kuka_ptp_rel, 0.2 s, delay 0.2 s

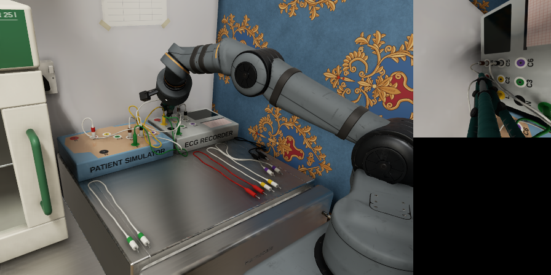R joints 65 -76 66 37 -51 50 72, 824 -130 89, 66 -29 -69, -66 -65 -36, 13. Torso joints 698. Camera -55 392 451, 72 -56 -41, -60 -80 5

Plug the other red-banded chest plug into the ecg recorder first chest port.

PTP_REL {A1 0.43, A2 -0.12, A3 0.12, A4 0.12, A5 0.17, A6 -0.46, A7 0.00}
GRIP(0.0)
